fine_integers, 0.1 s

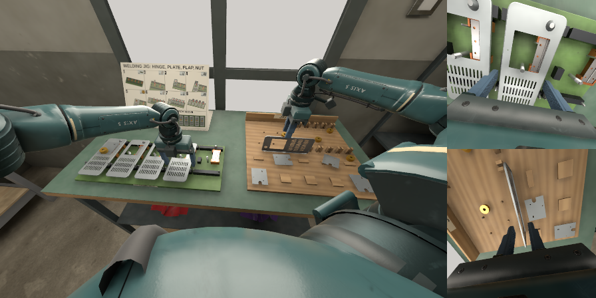R 395 -438 126, 2 -1 -100, -87 50 -2, 27. L 501 -38 38, 0 0 -100, -51 -86 0, 94. Base. Head -25 46. Camera 102 -34 483, 63 -30 -72, -43 -90 0
39512,-43777,12627,-15648,27104,-233,2730,50144,-3797,3788,-30289,8245,30,9381,0,0,0,-4394,7995

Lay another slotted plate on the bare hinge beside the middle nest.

39509,-43776,12625,-15649,27104,-232,2729,50121,-3793,3841,-30294,8250,30,10051,-6,9,1,-4392,7995
